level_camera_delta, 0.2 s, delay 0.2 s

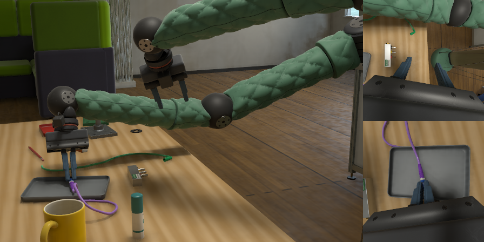R -304 473 1268, 14 87 -46, -96 1 -27, 6. L -28 279 1314, 22 86 46, 96 -27 4, 60. Camera 502, 0 25 97, 100 2 0

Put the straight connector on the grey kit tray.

R500504499500500500495 L500500499
